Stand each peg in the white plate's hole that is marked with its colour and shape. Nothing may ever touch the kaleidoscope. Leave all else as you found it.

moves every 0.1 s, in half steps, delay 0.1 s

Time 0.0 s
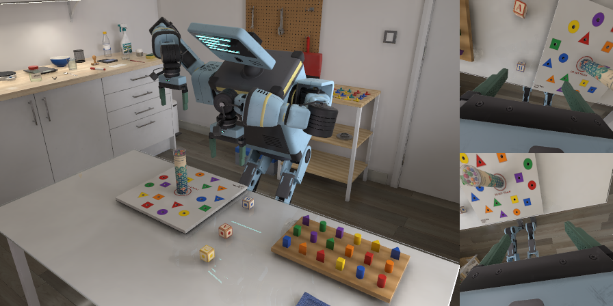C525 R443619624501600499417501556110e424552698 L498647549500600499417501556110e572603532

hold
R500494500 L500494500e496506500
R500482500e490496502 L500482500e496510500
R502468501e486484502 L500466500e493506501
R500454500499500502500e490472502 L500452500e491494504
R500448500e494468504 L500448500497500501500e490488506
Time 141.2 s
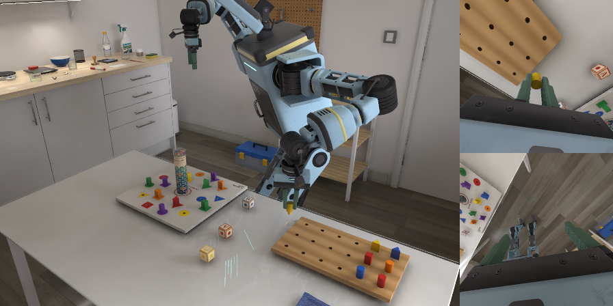C525 R457592692500600499475501597110e491527762 L546668508500600500401500517020e615582529

L394498534502522501500
L394498534501524503500
L394498532499524502500
L394500532500522500500
L394500532500522500500
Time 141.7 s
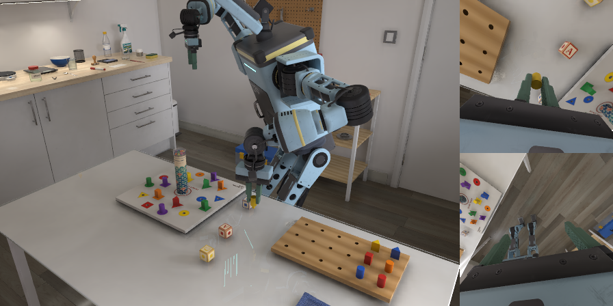C525 R457592692500600499475501597110e491528762 L517668517500600500407500538020e592585516

L395500535500522500500
L395498535500520500500e389510485
L396498533500520500500e387504493
L394498532499520502500
L396500533499518502500
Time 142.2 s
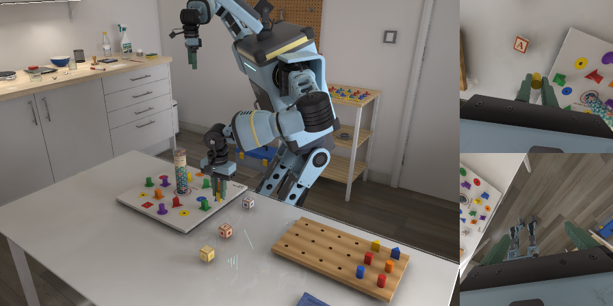C525 R457592692500600499475501597110e491528762 L489668526501600500416500555020e563588510

L396500533499518502500
L404504530499516502500
L415512527500512500500
L434522521
L453526514499502502500
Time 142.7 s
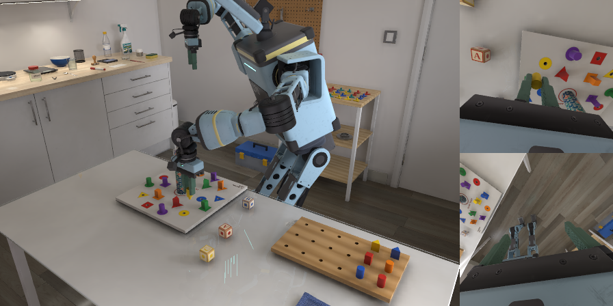C525 R457592692500600499475501597110e490528762 L463670534501600500425500566020e536591514

L474526507e471506513
L492522503
L500512500
hold
hold
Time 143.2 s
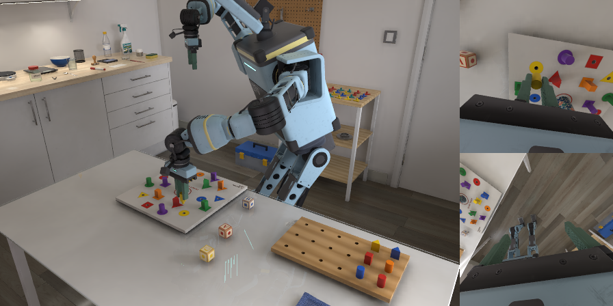C525 R457592692500600499475501597110e490528762 L459676535500600500425500566020e529593517

hold
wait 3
L500522500
L499542502
L499546502
L497538501
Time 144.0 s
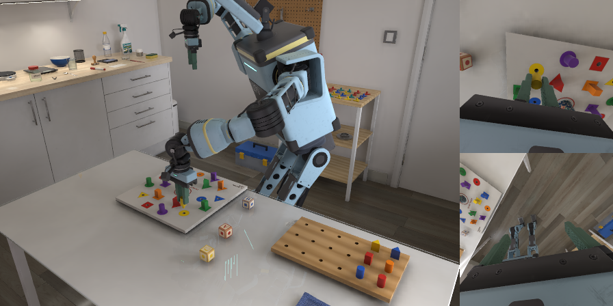C525 R457592692500600499475501597110e490528762 L459681535500600500425500566020e528595518

L500530500
L500522500
L500518500
L500520500
L498516499
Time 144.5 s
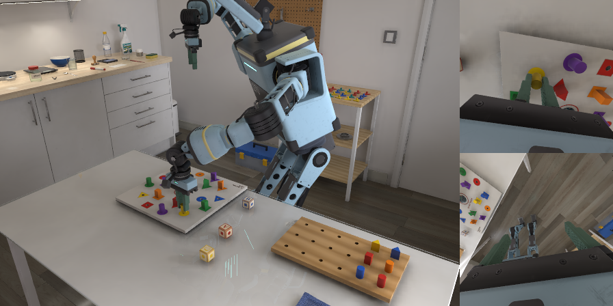C525 R457592692500600499475501597110e491528762 L459688535500600500425500566020e526599519

hold
hold
L500502500500500500522
hold
hold
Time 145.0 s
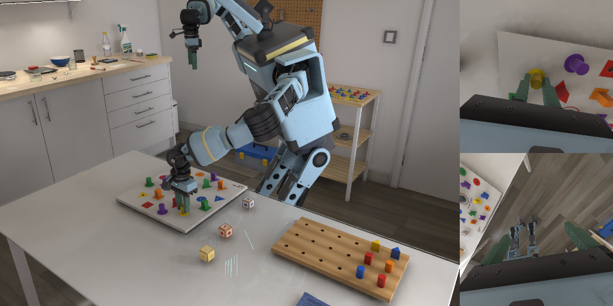C525 R457592692500600499475501597110e490528762 L459689535500600500425500566032e526600520

hold
hold
hold
hold
L501480498
L501456498
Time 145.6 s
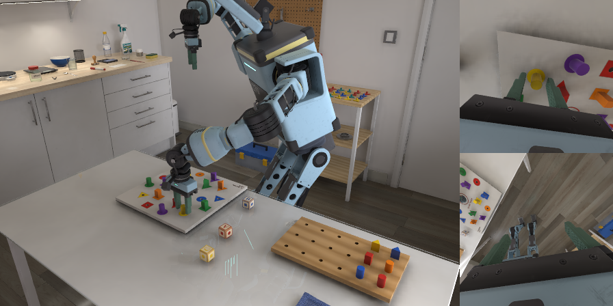C525 R457592692500600499475501597110e490528762 L459689535500600500425500566042e526600520

L505436498e518466487
L513424496e524460483
L526412488e542460479
L540408482e559464476
L558418473e575468475
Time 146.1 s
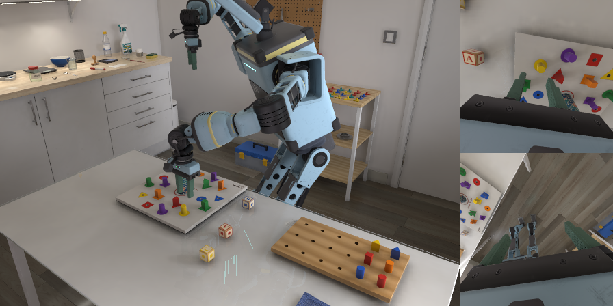C525 R457592692500600499475501597110e490528762 L463669533500600500425500566042e532591516

L573436465e583476477
L585458460
L591480456
L595492453
L597500453500498500500
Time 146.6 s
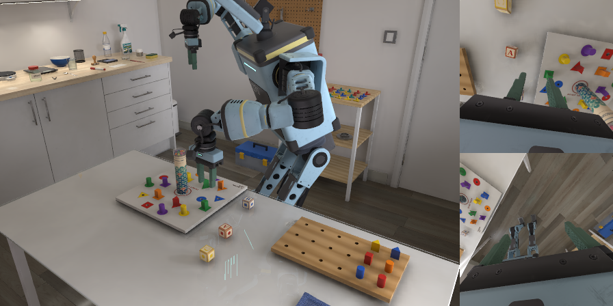C525 R457592692500600499475501597110e490528762 L484656523500600500425500566042e556586510

L597502454
L597502454
L597500453501498498500
L597500453
L597502454e590506529
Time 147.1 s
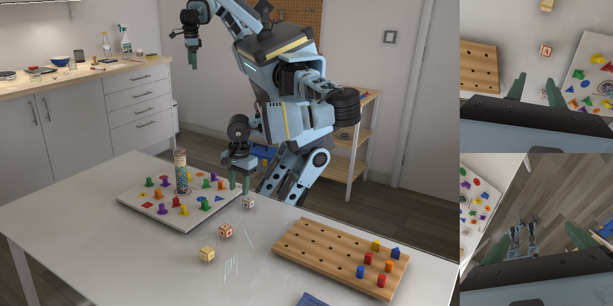C525 R457592692500600499475501597110e490528762 L511656511500600500424500565042e584586513

L595502453500498500500e589506536
L595502453
L597502453
L597502453500498500500
L597500453e560498541
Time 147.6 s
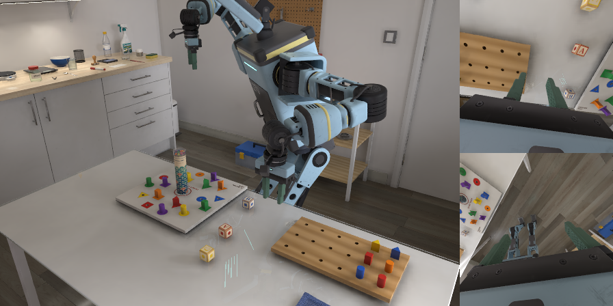C525 R457592692500600499475501597110e490527762 L537657498500600500423500564042e606586523

L595500453e552502539
L595500453e546502538
L597500453500498500500e538500535
L597500453e533498532
L597500453e530498530
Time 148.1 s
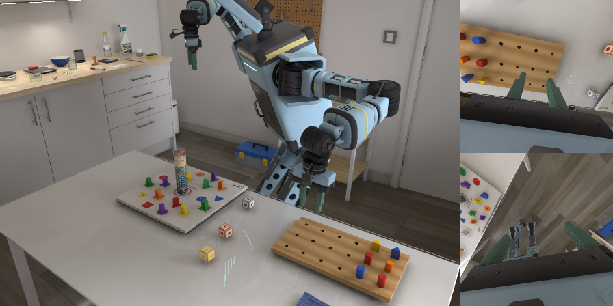C525 R457592692500600499475501597110e490528762 L563656486500600501422500563042e620586533

L597502453498498499500e523500525
L595502453e516502517
L595508453e513504515
L589528457
L577550462497498501500
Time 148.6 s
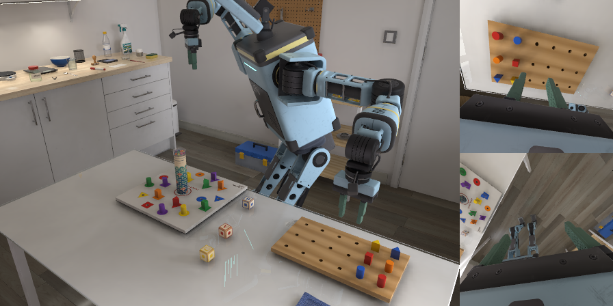C525 R457592692500600499475501597110e491528762 L590658473500600501422500562042e625586539

L557566470
L539572479
L520566487
L510554494
L504540497
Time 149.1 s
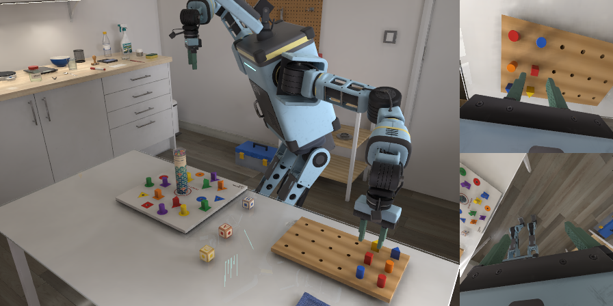C525 R457592692500600499475501597110e490528762 L602675468500600500421499562042e623593537

L500526500
L500512500
L500504500
hold
hold
hold
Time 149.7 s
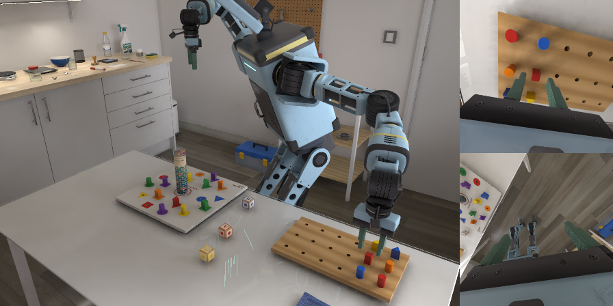C525 R457592692500600499475501597110e491528762 L602680467500600500421500562042e621596536

L504512504
L506526505501498498500
L504532504
L500528500
L500522500
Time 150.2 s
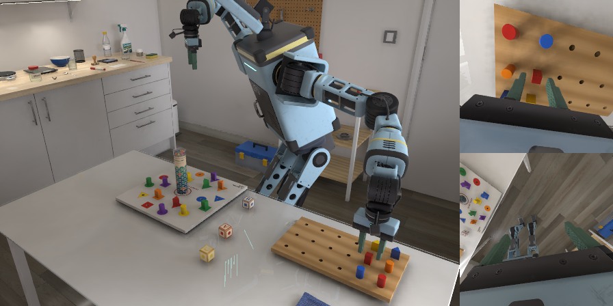C525 R457592692500600499475501597110e490528762 L603685468501600500421500561042e620598536

L500516500
hold
L500502500
L498500499500500500460
L500500500500500500460
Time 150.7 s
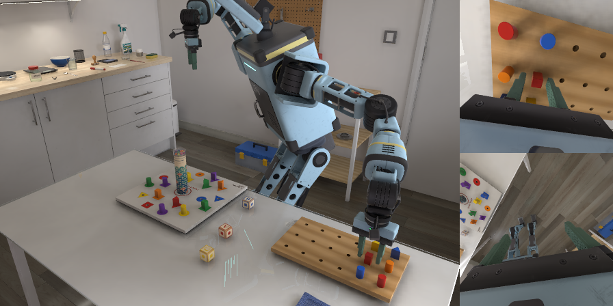C525 R457592692500600499475501597110e490528762 L603688468500600500421500561039e620599535

L500500500500500500468
hold
hold
hold
L500478500e506498505
L496454503
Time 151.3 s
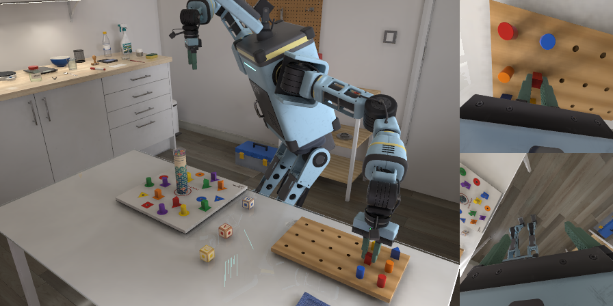C525 R457592692500600499475501597110e490528762 L603687468500600500421500561018e620599535

L487438513
L470430525502496501500
L446438540502494501500
L425450552502492501500
L411470556500490500500e508484506
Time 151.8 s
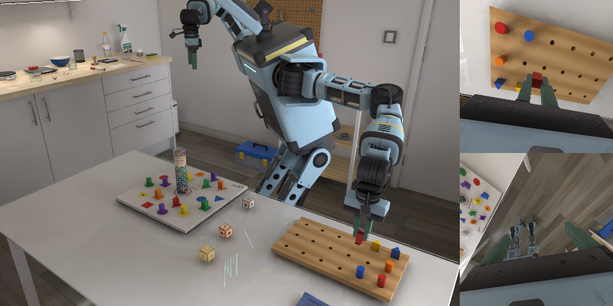C525 R457592692500600499475501597110e491528762 L594671475500600500419500558018e625591539

L405486556502490501500e496496494
L400496553502490501500e485498481
L399502550503490499500e474500471
L396500547502488501500e468502466
L397500545500488500500e462506463
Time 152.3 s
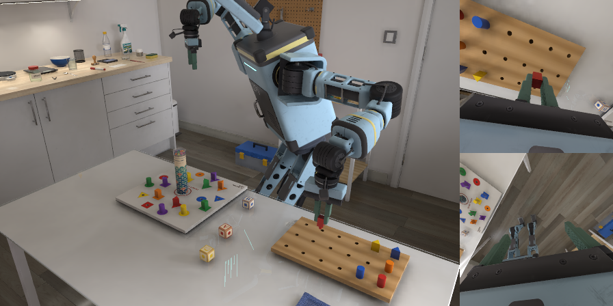C525 R457592692500600499475501597110e490528762 L565668490500600500413500549018e622589535

L396498542500488500500e455508460
L395500539500488500500
L394498539502488501500
L392498538503486499500
L393500536501486498500
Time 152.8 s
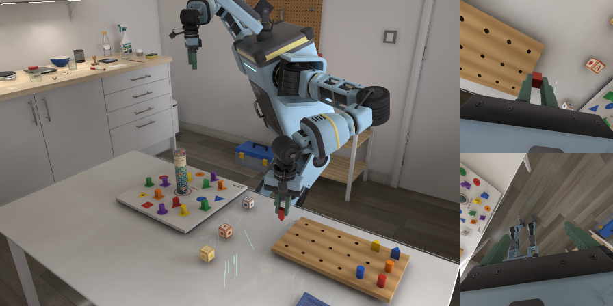C525 R457592692500600499475501597110e491528762 L539668499500600500408500540018e610589525

L394500534500488500500
L394500532500488500500
L394498532500486500500
L392498533500486500500
L392498533499486502500
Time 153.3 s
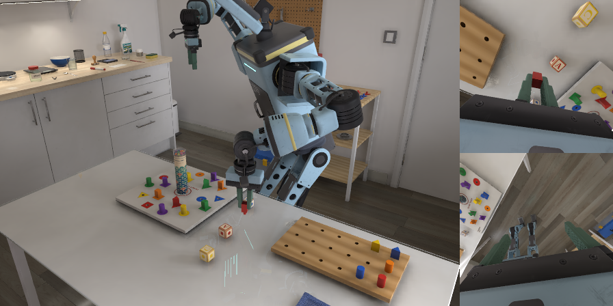C525 R457592692500600499475501597110e491528762 L510668508501600500404501528018e585588513

L393498531499488502500e391488486
L393498531500488500500
L391496530500486500500
L394502534500486500500
L392498533499488502500
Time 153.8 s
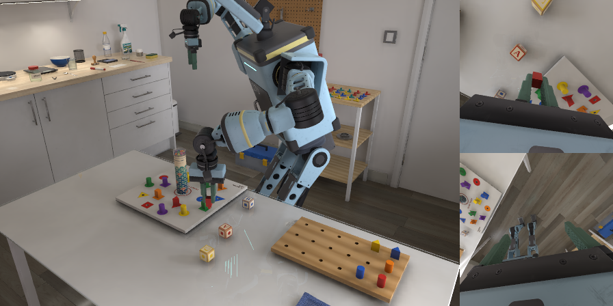C525 R457592692500600499475501597110e490527762 L480668517501600500401501516018e555586510

L394500534499490502500e395496526
L394498537500488500500e394500534
L394498539500488500500e399502541
L396500542500490500500e402506549
L397498545499490502500
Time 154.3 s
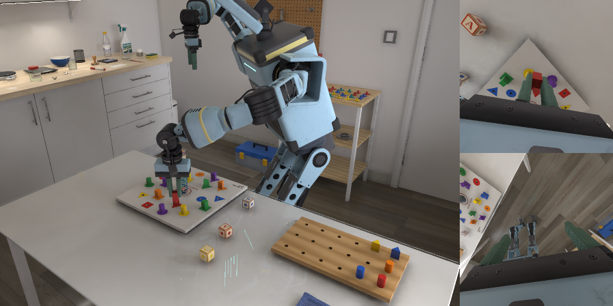C525 R457592692500600499475501597110e490528762 L452668527501600500400501505018e526586518

L401498551499490502500
L405500556499490502500
L420506561499492502500
L437512564500492500500
L460522558
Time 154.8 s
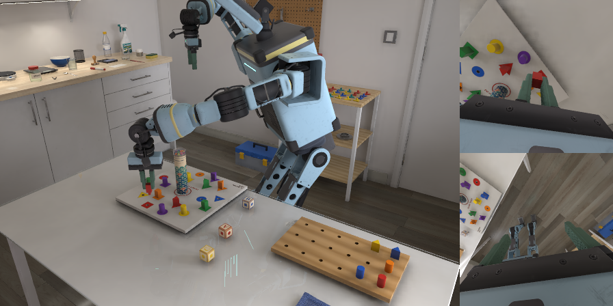C525 R457592692500600499475501597110e491528762 L427669541501600500400501496018e502590535

L479526546e475512532
L492528525e488508519
L496522507
L500514500
L500506500
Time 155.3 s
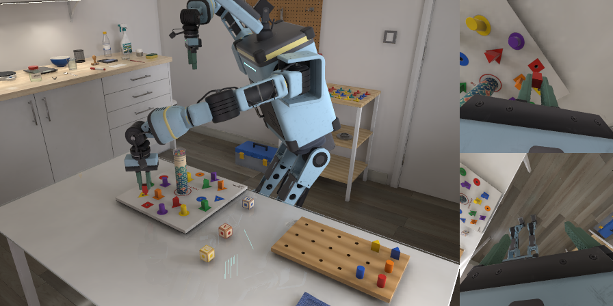C525 R457592692500600499475501597110e491528762 L423675549501600500400501494018e495594544

hold
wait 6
L502500501
hold
hold
hold
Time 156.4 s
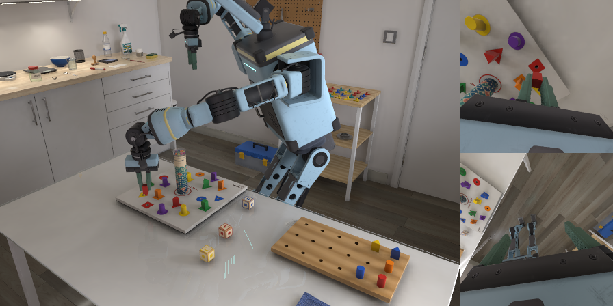C525 R457592692500600499475501597110e490528762 L423676550501600500400501494018e495594544

L500522500
L501544498
L501550498
L499538497
L498528499499500502500
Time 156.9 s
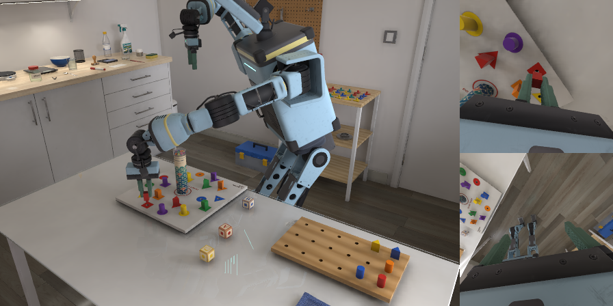C525 R457592692500600499475501597110e490528762 L423684549501600500400501494018e494599546

L500522500
L500518500
L500520500
hold
L500506500
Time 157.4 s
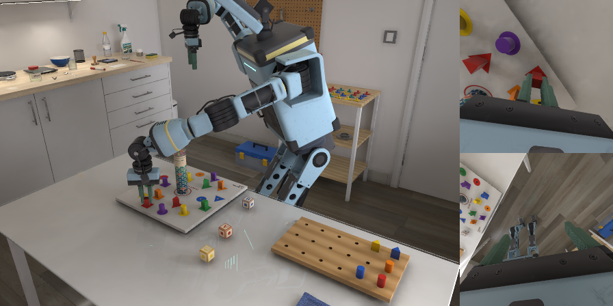C525 R457592692500600499475501597110e491528762 L423689549500600500400500494018e494603549

hold
hold
L500506500500500500524
hold
hold
L500498500
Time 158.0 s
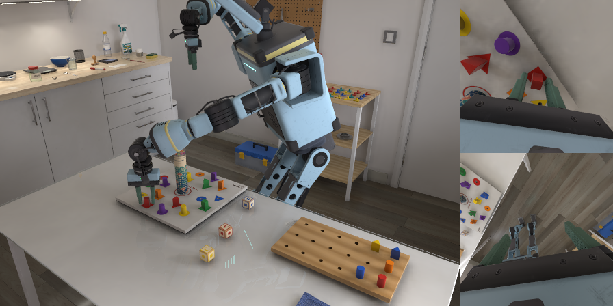C525 R457592692500600499475501597110e490528762 L423690549500600500400500494042e494604549

hold
hold
hold
hold
L500478500
L503454499
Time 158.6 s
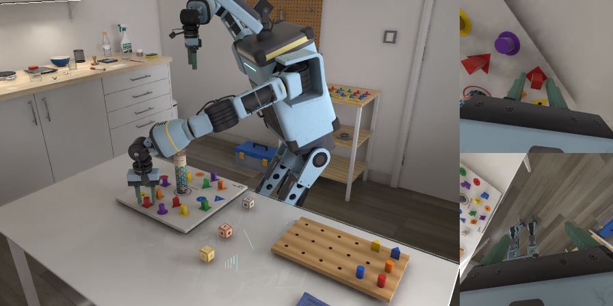C525 R457592692500600499475501597110e490528762 L423688550500600500400500494042e494603548

L507432495e513450466
L518422491e521442459
L534412481e537438445
L550412471e553440435
L569428461501502498500
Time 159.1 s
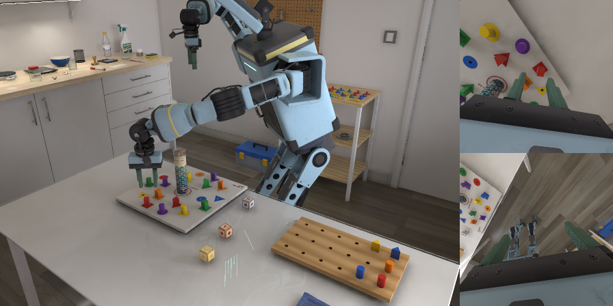C525 R457592692500600499475501597110e491527762 L428669546500600500400500494042e499591539

L580446455
L590472449501502498500
L597490445
L599500444501502498500
L597500444e597496454
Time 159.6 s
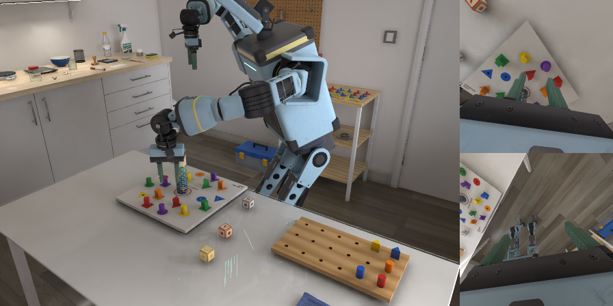C525 R457592692500600499475501597110e490528762 L451659534500600500400500496042e521582521

L597502444500502500500e599496462
L597502445e600502470
L597500445501502498500e598504478
L599504444501504498500
L595500444
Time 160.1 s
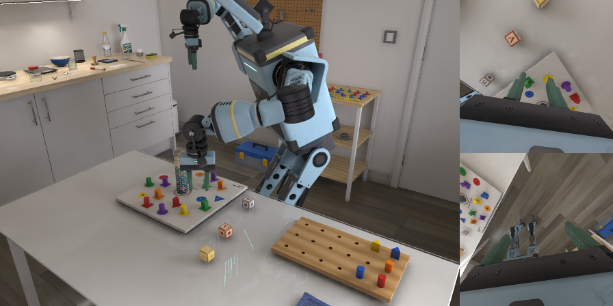C525 R457592692500600499475501597110e490528762 L478659519500600500400500498042e549582511

L597502445
L597500445500502500500
L597500445
L597502445501502498500
L597502445501504498500e589520524
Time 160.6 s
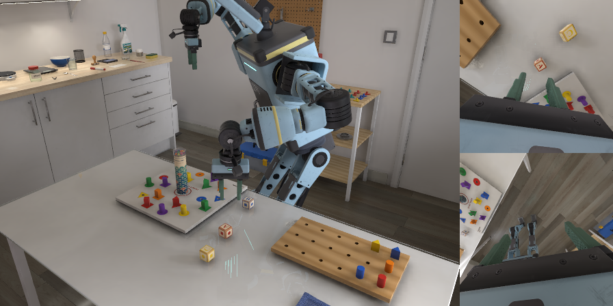C525 R457592692500600499475501597110e490528762 L504659504499600500400499500042e576586511

L595502444e583522526
L597502445500502500500
L597500444498502499500
L597500444498502499500
L595500444500502500500e555514529
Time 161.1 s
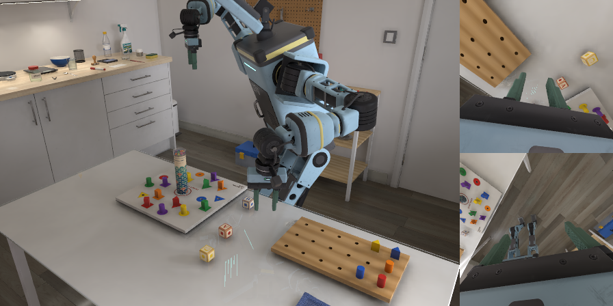C525 R457592692500600499475501597110e491528762 L530659489500600500400500503042e598591519

L595502444500502500500e551514532
L597502445500502500500e542506528
L597502445498502499500e535506524
L595500444497502501500
L595502444
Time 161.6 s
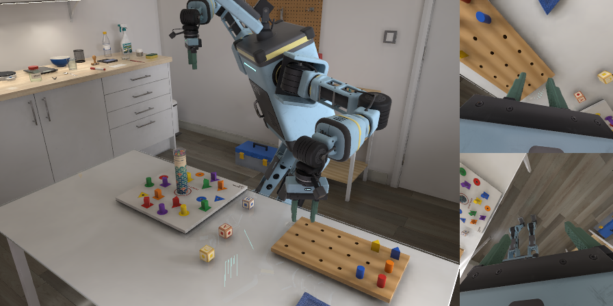C525 R457592692500600499475501597110e491528762 L556659475500600500400500505042e611594527

L597500444500502500500
L595502444
L591516447498502499500e500508500
L585532451
L569552461
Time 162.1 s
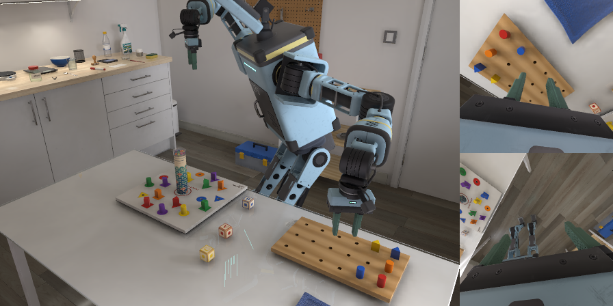C525 R457592692500600499475501597110e490528762 L582662460500600501400500506042e614594529

L549564469
L530564481498502499500
L514556489
L506542496
L501528498
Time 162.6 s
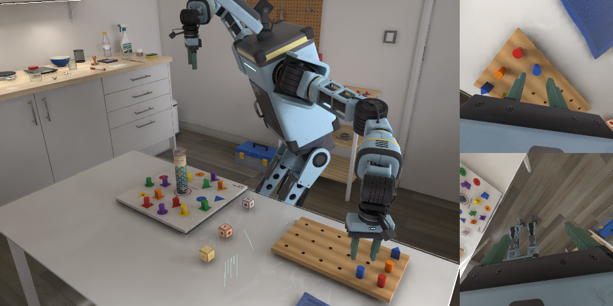C525 R457592692500600499475501597110e491528762 L593677454500600501400500508042e609599526

L500514500
hold
hold
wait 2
L498514499
L496528498
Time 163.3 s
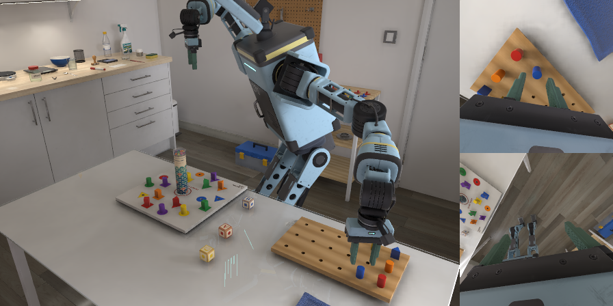C525 R457592692500600499475501597110e491528762 L593679454500600500400500508042e608600526

L497532496
L499530497
L500522500
L500514500
L500508500
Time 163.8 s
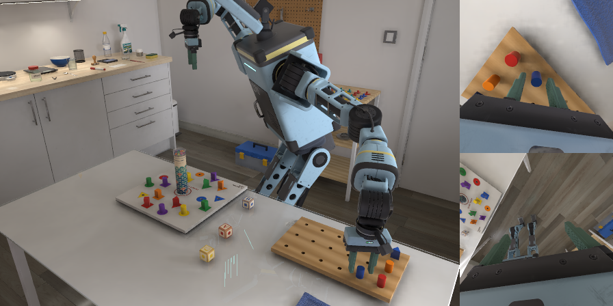C525 R457592692500600499475501597110e490528762 L592687454500600500400500508042e605604524

hold
hold
L500500500500498500460
L500500500500498500460
L500500500500500500460
